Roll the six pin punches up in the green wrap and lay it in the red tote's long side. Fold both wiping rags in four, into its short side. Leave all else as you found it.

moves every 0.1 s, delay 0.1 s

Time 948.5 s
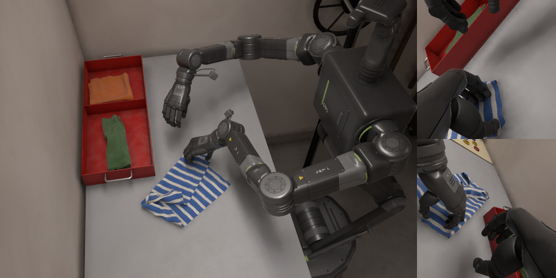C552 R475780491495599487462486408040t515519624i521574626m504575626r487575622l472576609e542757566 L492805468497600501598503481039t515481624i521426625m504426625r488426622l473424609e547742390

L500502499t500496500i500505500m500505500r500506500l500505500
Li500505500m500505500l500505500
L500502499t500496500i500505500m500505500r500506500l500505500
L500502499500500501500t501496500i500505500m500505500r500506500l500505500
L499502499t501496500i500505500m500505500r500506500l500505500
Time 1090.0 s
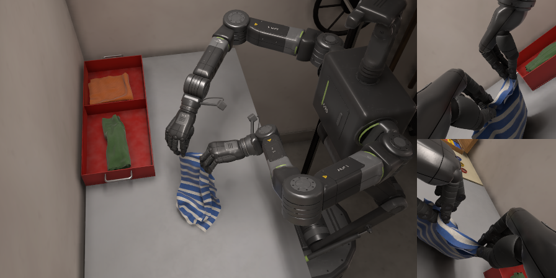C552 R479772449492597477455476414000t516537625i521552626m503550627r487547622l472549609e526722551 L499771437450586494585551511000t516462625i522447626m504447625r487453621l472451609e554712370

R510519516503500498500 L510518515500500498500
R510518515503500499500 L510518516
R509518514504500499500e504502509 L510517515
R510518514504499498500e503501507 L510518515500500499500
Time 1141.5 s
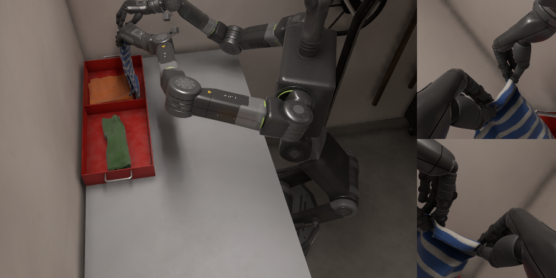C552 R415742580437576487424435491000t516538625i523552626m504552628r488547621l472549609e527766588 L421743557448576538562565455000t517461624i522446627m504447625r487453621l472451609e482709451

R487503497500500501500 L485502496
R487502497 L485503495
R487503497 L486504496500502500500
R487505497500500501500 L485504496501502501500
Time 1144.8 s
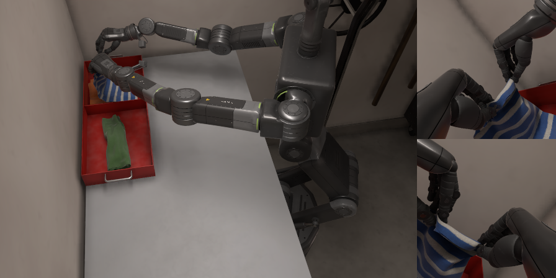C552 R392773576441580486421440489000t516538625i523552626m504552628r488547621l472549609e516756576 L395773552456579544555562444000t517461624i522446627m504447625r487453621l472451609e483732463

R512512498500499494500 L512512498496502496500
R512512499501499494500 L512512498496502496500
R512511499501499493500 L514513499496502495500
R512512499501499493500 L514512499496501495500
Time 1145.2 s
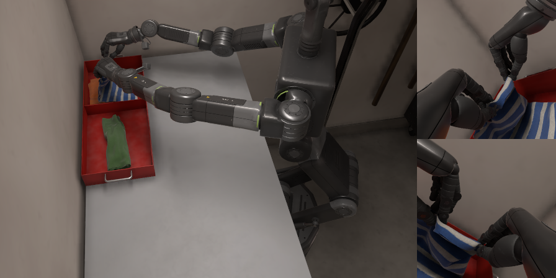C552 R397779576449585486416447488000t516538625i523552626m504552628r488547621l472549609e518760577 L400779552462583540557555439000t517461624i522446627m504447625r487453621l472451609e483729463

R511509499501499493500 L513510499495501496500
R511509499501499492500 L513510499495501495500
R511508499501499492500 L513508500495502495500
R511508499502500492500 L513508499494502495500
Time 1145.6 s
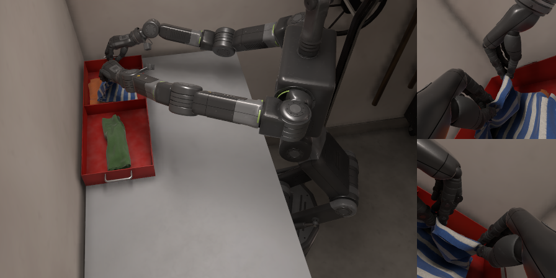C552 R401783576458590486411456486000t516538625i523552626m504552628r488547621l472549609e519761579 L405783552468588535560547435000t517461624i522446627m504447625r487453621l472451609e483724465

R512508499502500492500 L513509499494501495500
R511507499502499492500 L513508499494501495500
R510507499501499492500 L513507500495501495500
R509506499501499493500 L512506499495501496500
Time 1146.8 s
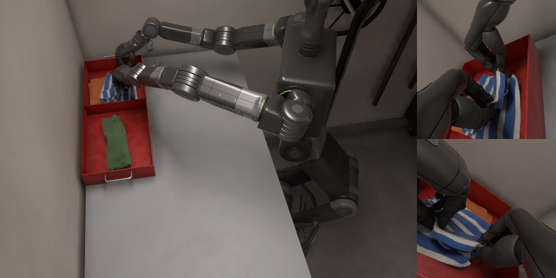C552 R412793575484598490403483483000t516538625i523552626m504552628r488547621l472549609e519760580 L416793552484597518562524426000t517460624i522445627m504447625r487453621l472451609e487717474

hold
hold
R503498500501500499500 L503500499
R505499500501500497500 L504500499499500499500
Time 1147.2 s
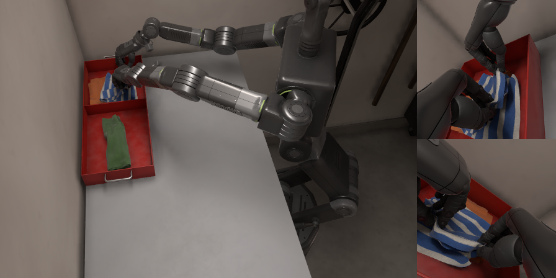C552 R412793575485598490403483483000t516538625i523552626m504552628r488547621l472549609e519760580 L417793552484597518563524426000t517460624i522445627m504447625r487453621l472451609e487717474

R506499500501500495500 L504501499
R506499500501500495500 L504500498498500498500
R506499500501499495500 L504501498
R506499500501499496500 L504501499499500499500
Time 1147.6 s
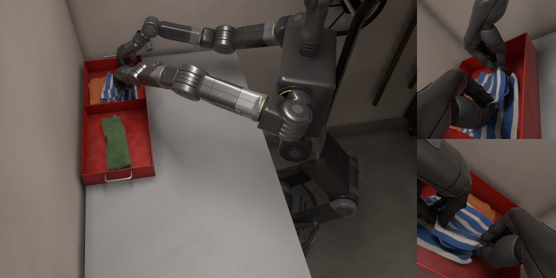C552 R415794576492599491402490482000t516538625i523552626m504552628r488547621l472549609e519759580 L418794551486598516563521426000t517460624i522445627m504447625r487453621l472451609e487717474

R505500500501500496500 L504502499499500498500
R505502500501500496500 L504503498498501498500e499508497
R504503499501500497500 L503503498
R503504499501500498500 L503505498498500499500
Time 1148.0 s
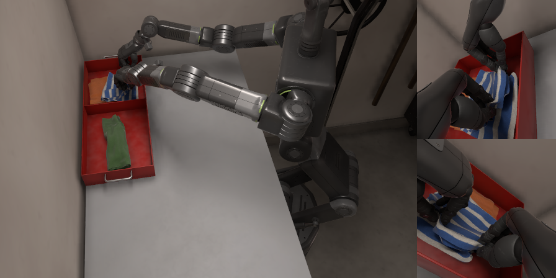C552 R416795576497600492402496482000t516538625i523552626m504552628r488547621l472549609e518758580 L419796551488598514563518425000t517460624i522445627m504447625r487453621l472451609e487718474

R502504499501500498500 L503505499
R502504500 L503505499499500498500
R501501499500500499500
hold
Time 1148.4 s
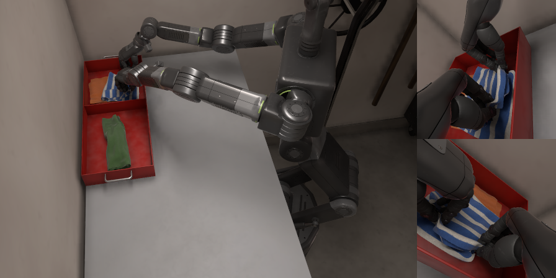C552 R417798576499600493402498482000t516538625i523552626m504552628r488547621l472549609e518758579 L419798552490599512564516425000t517460624i522445627m504447625r487453621l472451609e487720475

hold
hold
Rt505543475i495473486 L502499498t504462478
Rt503532484i497482492m501491494r499505501l499505501 L502499497t502472486i497519491m500505496r500495501l499495501
Rt500509495i498500498m500504497r499511501l499511501 L502499496t499495496i499501497m500494499r499485501l499488501
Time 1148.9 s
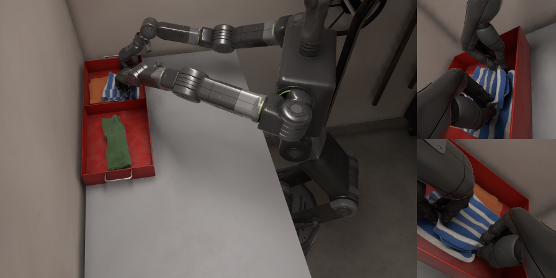C552 R417798576500600493402498482000t516538625i522552626m504552628r488548622l472550609e518757579 L420798551490599512564516425000t518460624i524445627m504447625r487452622l472450609e487720475

R500498499t499491499i499513500m500513499r500516501l499518501 L502499496t497512500i499488499m500487500r499482500l500482500
Rt500488500i501514499m500514499r501511500l500513500 L503499497t495516501i495486499m500486501r501488500
R499497499t499485501i500514499m500512499r501509499l501507499 L503498497t497518502i497488499m500488501r501491499l501493499
Rt500493500i500506499m500505499r500505499l501504499 Lt499508500i498495499m500495500l501495500
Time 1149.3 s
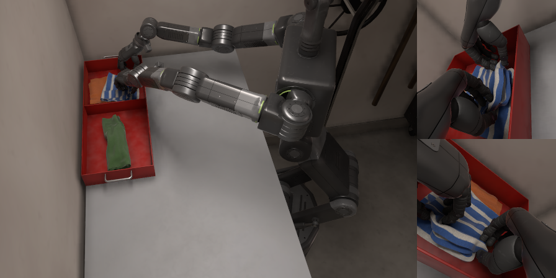C552 R416797576500600493402498482022t515529624i521566625m504566626r488563622l471566610e517757579 L420798550490599512564515425026t515473624i522432626m504432625r488435622l472433609e487719474

R500498498t500498500i500501500m500500499l501503499 L502497498t500501500i499500500m500499500r500497500
Rt500501500i500498500 Lm500501500
Rt500503500i500501500m501500500r500499500l500499500 Lm500501500
Rt501510498i500498499m500499499r500497500l500497500
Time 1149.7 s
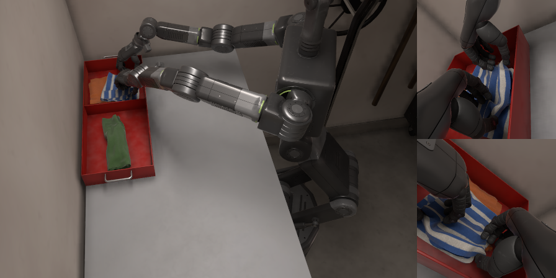C552 R416797576500600493402498482025t515527624i521567625m504567625r487566621l472568609e517756579 L420798550490599512564516425028t515474624i521432626m504431625r488432622l473430610e487718474

Rt501516496i500495499m500497499
Rt501515496i500493499
Rm500497500l500499500
Rt500501500i500499500r500498500l500498500
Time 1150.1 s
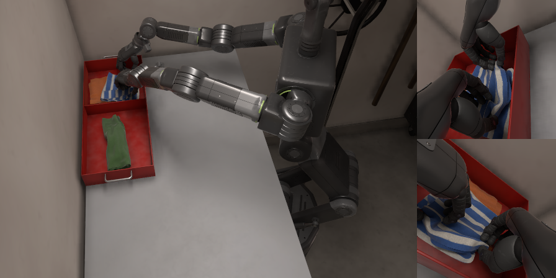C552 R416797576500600493402498482005t516543620i521562624m504564624r488564621l472566609e517756579 L420798550490599512564516425028t515474624i521432626m504432625r488432622l473430610e487718474

Rt500497501r500497500l500497500
Rt499495502i500502500
Rt499495502l500498500
Rt499495502i500502501m500501501
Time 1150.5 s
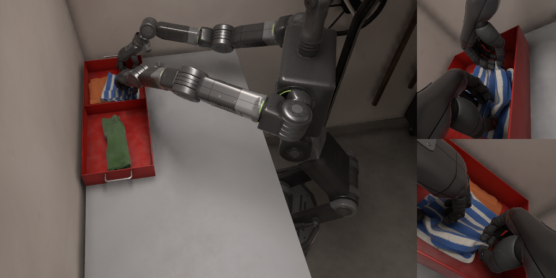C552 R416797576500600493402498482009t516539622i521563624m504563624r488561621l472563609e517757579 L420798550490599512564516425028t515474624i521432626m504432625r488432622l473430610e487718474

Rt500496502i500502501
Rt500497501
Rm500499500r500499500l500499500
hold
Rt500499500
R501495499r500499500 L501496498501500501500
R501491498500500501500 L501491498502500502500
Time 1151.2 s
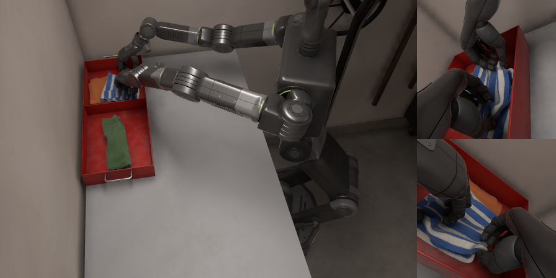C552 R416797576500600493402498482015t515534624i521565625m504563625r488560621l472561609e517756579 L420798550490599512564516425028t515474624i521432626m504432625r488432622l473430610e487718474

R501488498 L500487498503500503500
R501488498500500501500t500494500i500501500m500503500r500508500l500508500 L500486499503500503500
R500487499500500501500 L500486498503500503500
R500488499500500501500 L500487498503500502500
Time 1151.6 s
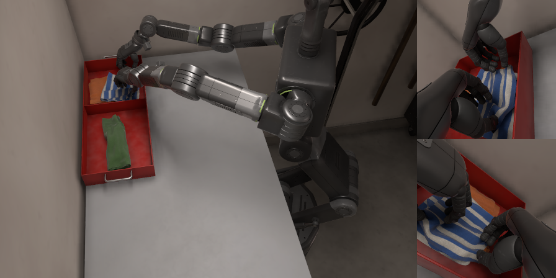C552 R416793575498600493402497482019t515531624i521565625m504564625r488563621l472565609e517756579 L420793550486598516563521425028t515474624i521432626m504432625r488432622l473430610e487713472

R501488498500500501500 L499487498504500502500
R501488498500500502500 L500487498504500503500
R502486498500500502500 L499485497505500504500
R503484499499500503500 L499482497507500506500
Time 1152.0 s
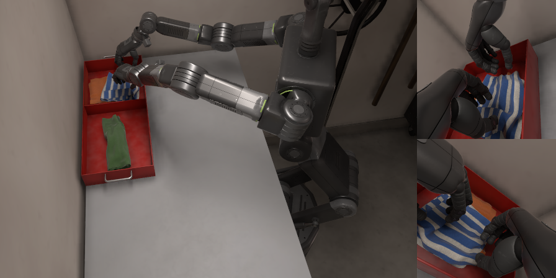C552 R416789575496600493402495482023t515528624i521566625m504566625r488567621l472569609e517756580 L419789550483596521562527426028t515474624i521432626m504432625r488432622l473430610e486709470

R503484499499500503500 L500482497508500506500
R503487499 L501485497506499506500e497495488
R503489498500500502500 L500488496505498505500e495501486
R503490498500500503500 L499490496505498505500e495504483
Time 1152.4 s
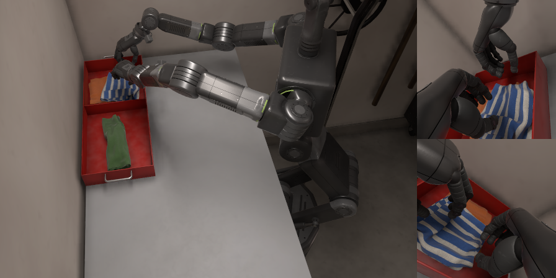C552 R416783575493599492402492482023t515528624i521566625m504566625r488567621l472569609e519756582 L418782550475592529560538430027t515474624i521432626m504432625r488432622l473430610e485706465

R505489498499500503500 L499488495506499506500e493508478
R506483499499500503500 L500483494508499508500e492509473
R507485499500500503500 L508482487507498507500e493505466
R506487498500500502500 L516480480505497505500e496495464
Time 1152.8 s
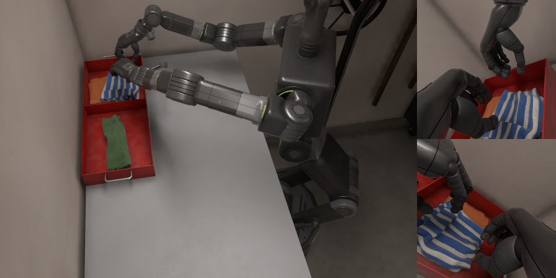C552 R418779575489599491402487482023t515528624i521566625m504566625r488567621l472569609e521758584 L418777548466587537558550435027t515474624i521432626m504432625r488432622l473430610e482708454

R506493498 L524483474503497502500e499490462
R504491499 L527483473502497502500e501490461
R504494499500499500500 L529486472501497501500e502493463
R505494499 L529486472501496501500e504494462
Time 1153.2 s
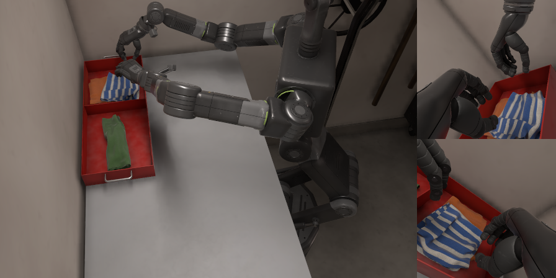C552 R419776575488599491403486482023t515528624i521566625m504566625r488567621l472569609e521759585 L426770538461583539559555440027t515474624i521432626m504432625r488432622l473430610e482704438

R506495499 L529487472501496500500e506493464
R506494499 L530486472501497500500e508490467
R505494499 L529487472501497501500
R505494499 L529486472501497501500e509496468
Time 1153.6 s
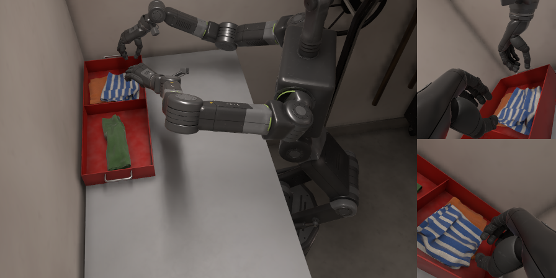C552 R421774574488599491403486482023t515528624i521566625m504566625r488567621l472569609e522759586 L438765527458583538561556444027t515474624i521432626m504432625r488432622l473430610e485700425

R506495499 L530487472501497501500e510498467
R506495499500499500500 L529486472501496501500e511496470
R505495500 L529487472e513494473
R505494500 L528487473501497500500e514493474
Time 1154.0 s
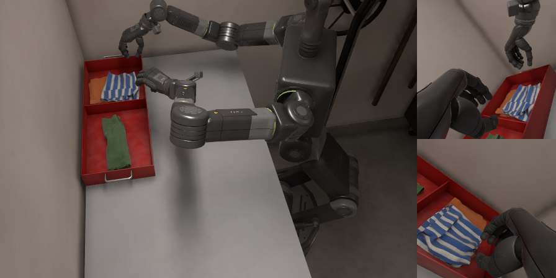C552 R423772574488599491403486481023t515528624i521566625m504566625r488567621l472569609e523760587 L449759515455581537563559449027t515474624i521432626m504432625r488432622l473430610e489699412

R504496500 L521491481500497500500
L510495491
R501499500
hold
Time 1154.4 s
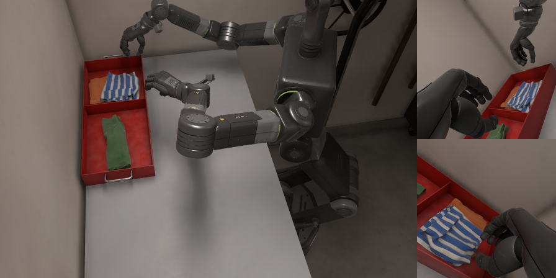C552 R424771574488599491403486481023t515528624i521566625m504566625r488567621l472569609e523760587 L455756508453581536564559451027t515474624i521432626m504432625r488432622l473430610e492698407

hold
hold
hold
L501499501
hold
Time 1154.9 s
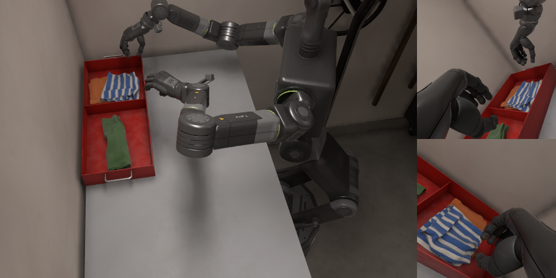C552 R424771574488599491403486481023t515528624i521566625m504566625r488567621l472569609e523760587 L455756508454581536564559450027t515474624i521432626m504432625r488432622l473430610e492697407

hold
hold
R496511500501500495500m500499500l500499500
R490523499502501490500t500504500i500496500m500496500r500496500l500495500
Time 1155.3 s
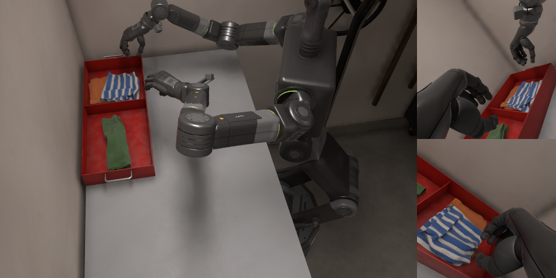C552 R424771574488599491403486481023t515528624i521566625m504566625r488567621l472569609e522759587 L455756508454581536564559450027t515474624i521432626m504432625r488432622l473430610e492697408

R486530499503501487500
R486529499503501488500r500496500
R490527499502500490500t500503500
R494523499502500494500t501515496i500493498m500496499
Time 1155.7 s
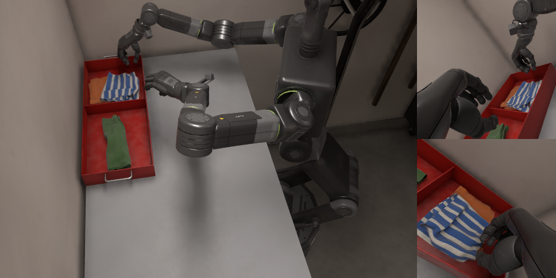C552 R419784574506600494402505482015t515532624i521562625m504562625r488563621l472564609e514750579 L455757508454581536564559450027t515474624i521432626m504432625r488432622l473430610e492697408

R498520500501501497500t501500500i499500500m500499500
R499519501501501499500t501509497i500494499m500497499
R500518500t499492502i500503501m500502500
R501518500m500502501
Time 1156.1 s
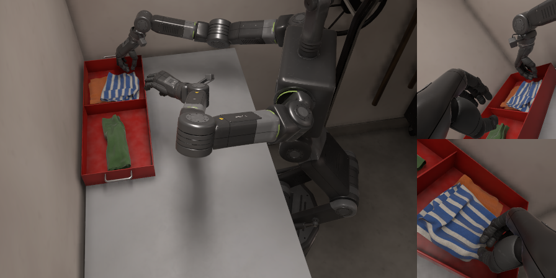C552 R417792574510599495402509482005t516539622i521558624m504560624r488563621l472564609e513749576 L455756508454581536564559450027t515474624i521432626m504432625r488432622l473430610e492697408

R501518500500500499500i500504501m500502501
R501517500t500497501
R501509499
R501503500
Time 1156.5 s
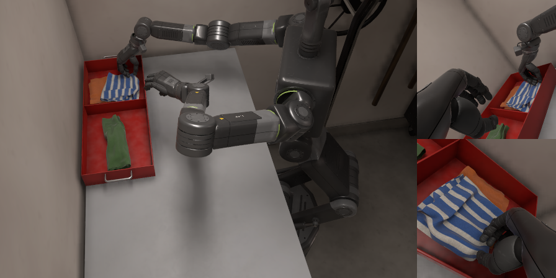C552 R417800574512599495402511482014t515532624i521561625m504562625r488563621l472564609e512749574 L455756508454581536564559450027t515474624i521432626m504432625r488432622l473430610e492697408

hold
hold
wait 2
R502499500
R502499501
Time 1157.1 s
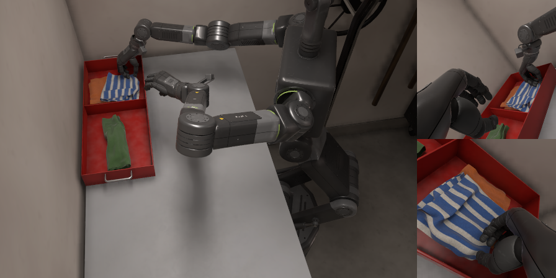C552 R417800574511599495402510482014t515532624i521561625m504562625r488563621l472564609e512749574 L455756508454581536564559450027t515474624i521432626m504432625r488432622l473430610e492697408

R502500501
hold
hold
R500499500t500497500i500504500m500503500r500503500l500503500
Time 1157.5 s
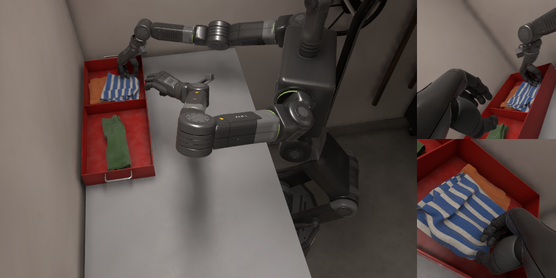C552 R417800574511599495402510482014t515532624i521561625m504562625r488563621l472564609e512749574 L455756508454581536564559450027t515474624i521432626m504432625r488432622l473430610e492697408

R499499500500500501500t500492500i500511500m499510500r500508500l500509500
R498498499t500486500i500518500m499517500r500511500l500512500
R499499499500500501500t500487500i500519499m500516500r500512500l500512500
R498498499i500514499m500508500
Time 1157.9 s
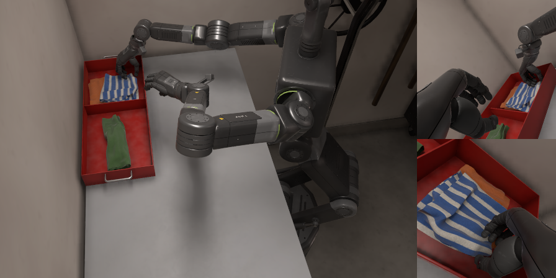C552 R416800574511599495402509482042t515520624i521578625m503577625r488573621l472576609e511747573 L455756508454581536564559450027t515474624i521432626m504432625r488432622l473430610e492697408

R499499499500500501500i500502500m501501500
R498498499i500496501
R499499500500500501500i500494501
R498498500
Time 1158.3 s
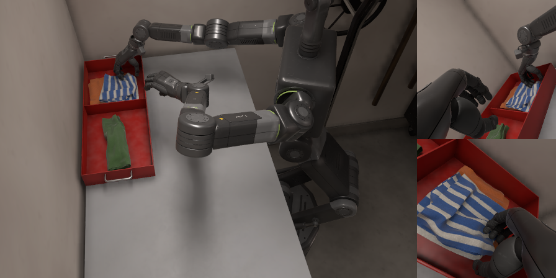C552 R415800574510599495402508482047t515516624i521579625m504578625r487577621l472579609e510744571 L455756508454581536564559450027t515474624i521432626m504432625r488432622l473430610e492697408

R499499500500500501500
R498497499500500502500e495486493
R500499499e494483492
Re495484492
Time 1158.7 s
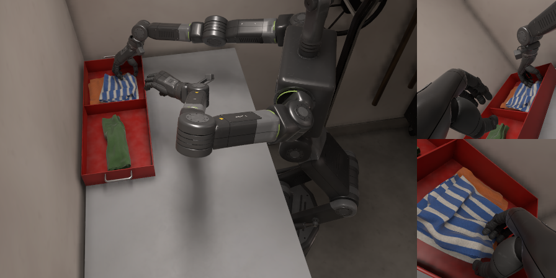C552 R413800574508600494402507482046t515516624i521577625m504578625r487578621l472579609e508738568 L455756508454581536564559450027t515474624i521432626m504432625r488432622l473430610e492697408

R502499499
hold
hold
hold
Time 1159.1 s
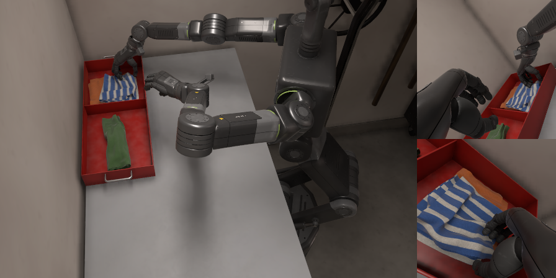C552 R413800574508600495402507482046t515516624i521577625m504578625r488578621l472579609e507736567 L455756508454581536564559450027t515474624i521432626m504432625r488432622l473430610e492697408

R501492501499500501500e506520511
R502486500e512530520
R504482501500500502500e512529521
R506480499500500502500e509517515
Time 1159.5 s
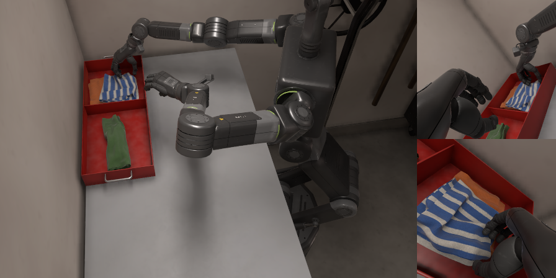C552 R413796574506600494402505482046t515516624i521577625m504578625r487578621l472579609e511745573 L455757508454581536564559450027t515474624i521432626m504432625r488432622l473430610e492698408

R506476499499500503500e508512514
R508473499499500504500
R512470500498499506500
R519467501498499508500
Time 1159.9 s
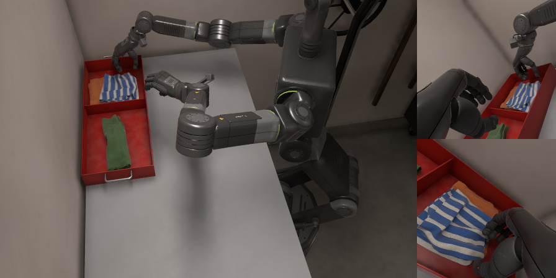C552 R416786573500600493402499482046t515516624i521577625m504578625r488578621l472579609e516752580 L455756508454581536564559450027t515474624i521432626m504432625r488432622l473430610e492697408

R525465501497499510500
R528464500497499510500
R527465500498499510500
R518477500499499506500
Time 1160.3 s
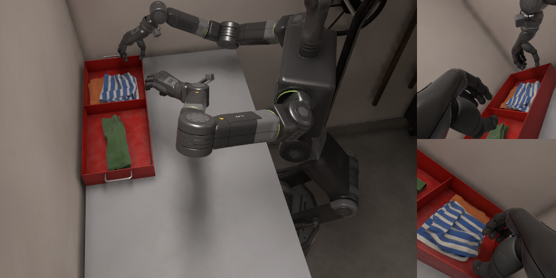C552 R425772574486599491403485481046t515516624i521577625m504578625r488578621l472579609e525761590 L455756509454581536564559450027t515474624i521432626m504432625r488432622l473430610e492697408

hold
hold
hold
hold
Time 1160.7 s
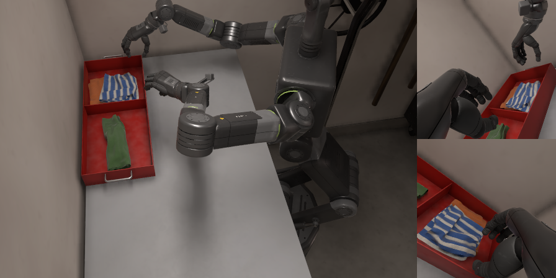C552 R427770574485598490403483481046t515516624i521577625m504578625r488578621l472579609e527762591 L455757508454581536564559450027t515474624i521432626m504432625r488432622l473430610e492697408

hold
R503495497499499502500t500497500i500503500m500503500r500503500l501504500 L503496500501501501500t500503500i500497500m500498500r500497500l500497500
R505491494t500492500i500509500m500508500r500509500l501509500 L504494499t500508500i500492500m500492500r500491500l500492500
R506490492500499503500t500486500i500514500m500513500r500514500l500513499 L505494499501501502500t500514500i500487500m500487500r500488500l500487500
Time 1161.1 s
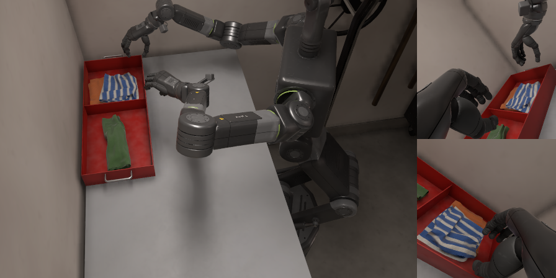C552 R428769572483598489404481480052t515513624i521580626m504581625r487581621l473584609e527762592 L456756508453580537563559450033t515477624i521429626m504429625r488429622l473426610e492698407

R506490492500499503500t500483500i500517500m500517500r500516500l500514497 L505494499501500502500t500517500i500484500m500483500r500483500l500484499
R506491493500498503500t500482499i500514500m500518500r500517500l500513495 L505494500502500502500t500518500i500483500m500482500r500484500l500487499
R507490493t500485499i500514499m500516500r500515500l500510495 L505493500502501501500t500518500i500482500m500482500r500482499l500488497
R507491493500499502500t500490499r500510500l500508496 L504494499501501501500t500518499i500482499m500482500r500485499l500488495
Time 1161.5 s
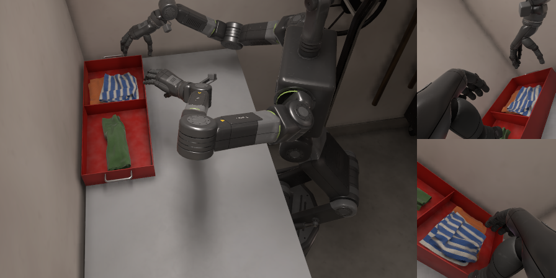C552 R430765569480597489405478478094t515492624i521600625m504602626r487602622l473600605e528763592 L457753508452578539562562451076t515498625i521408626m504407626r487408622l473408608e493698406

R506490492500499503500i500505499 L504494499501501502500t500514498i500487498m500486500r500486500l499487494
R506491492499498503500l499503498 L505494499501501502500r500491500
R506490492 L505493500501501502500r500495500
R506490493500499502500 L504493500501501502500i500497499
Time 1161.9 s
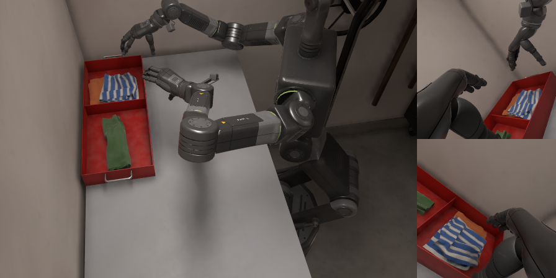C552 R432762566477597488406474476096t515488623i521605624m504606625r487607622l472602603e529764592 L459751508450577540559564451096t515512623i521398626m504394626r487394622l472396602e493698404

R506490493500499503500 L504493500502501502500
R506490493500498503500 L505494499
R506490493500498503500 L505494499501500501500e502496499
R506490492 L505494499501500502500
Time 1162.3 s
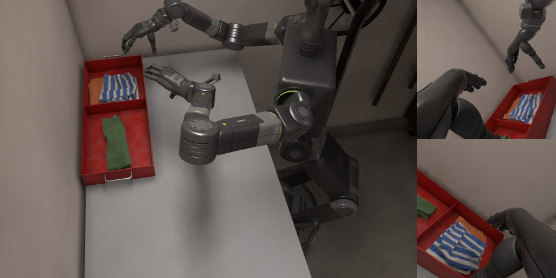C552 R433758563473596488408471474096t515488623i521605624m504606625r487607622l472601604e529765592 L460749508449575542558566452096t515512623i521396625m504394626r487393622l472395602e494698403

R507491493499499502500 L505494500501501502500
R507490492499499503500 L505494500502501501500
R506491493500499503500 L504493500502501501500
R506491492500498502500 L505494499501501502500
